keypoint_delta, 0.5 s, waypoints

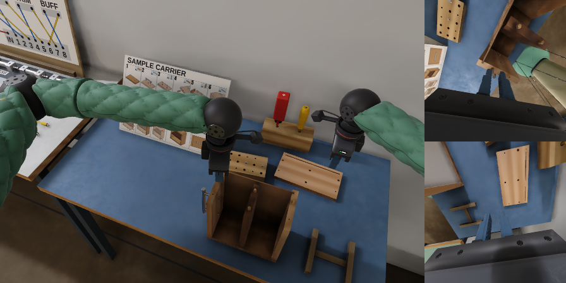R 346 700 521, 1 100 0, 38 0 92, 18. L 20 672 457, 0 100 0, -9 0 -100, 16. Base. Camera 931, 0 76 65, 100 0 0

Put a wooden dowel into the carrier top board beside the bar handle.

R499500500 L499518493499501500499501500 B500500500
